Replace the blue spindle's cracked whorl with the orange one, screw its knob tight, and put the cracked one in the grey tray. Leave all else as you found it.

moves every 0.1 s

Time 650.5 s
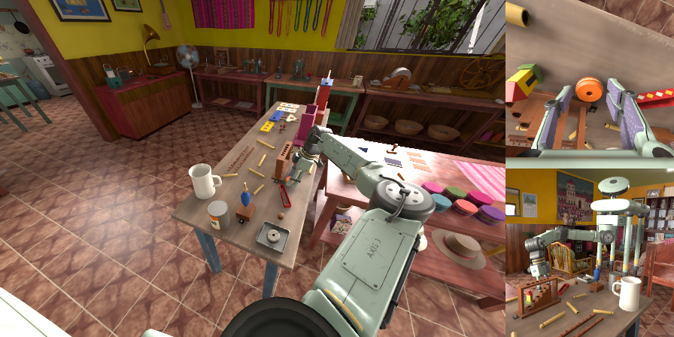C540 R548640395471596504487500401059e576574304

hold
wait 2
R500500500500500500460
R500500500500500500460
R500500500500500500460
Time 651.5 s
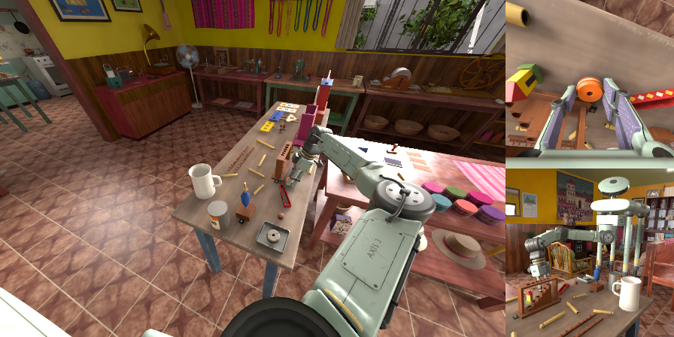C540 R548640395471596504487500401045e576574303

R500500500500500500490
hold
hold
R500499500
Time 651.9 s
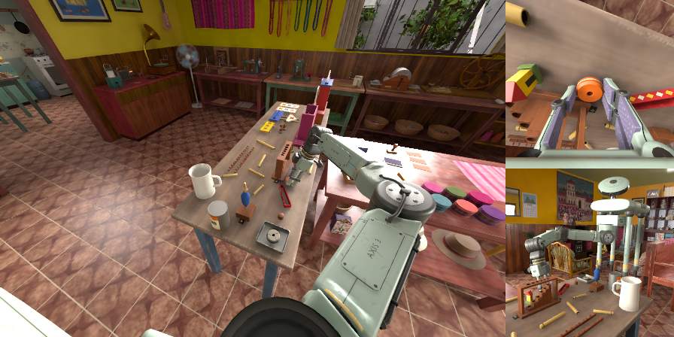C540 R548640395471596504487500401045e576574303

R501492499
R503483498
R503469495
R502459492500499500500
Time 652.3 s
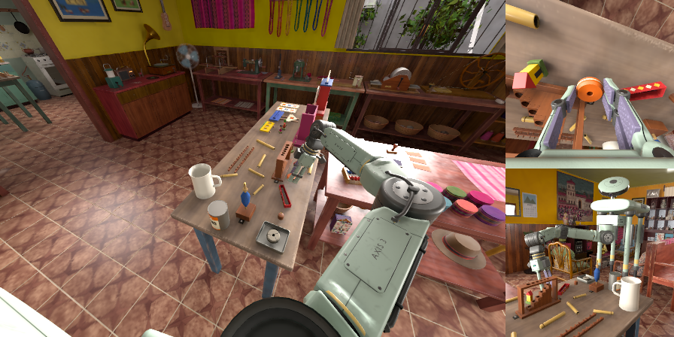C540 R548631394472596504487500401045e577570302

R494453487500495500500
R486454482500489501500
R476458478500483501500e501483493
R470462474499479500500e499486496
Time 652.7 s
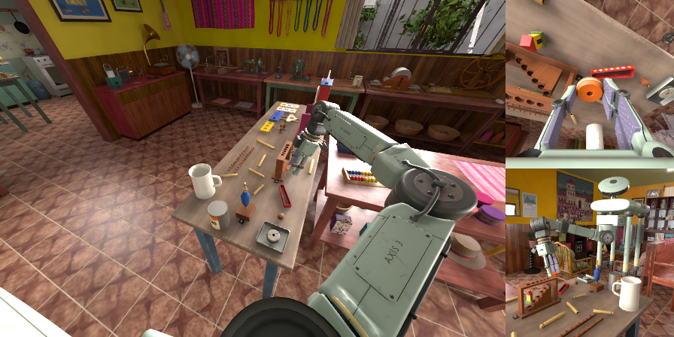C540 R542613386471596500505501400045e578561298

R464467473499475500500e496486499
R461470472499472500500e494487502
R460471472499471500500e492487504
R461472472499471501500
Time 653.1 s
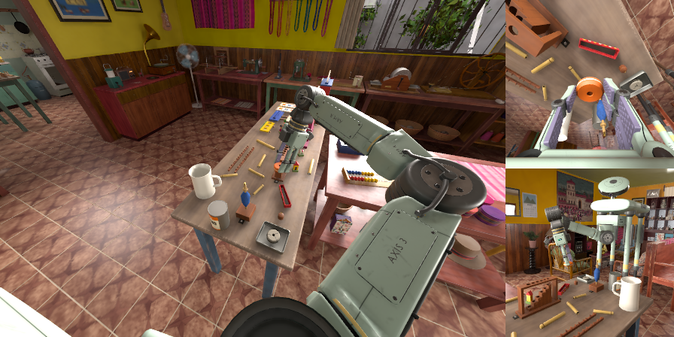C540 R526601374474596488542500409045e576556298

R461473472499470501500
R460475471499471500500
R458479471500474500500
R457484470500477501500
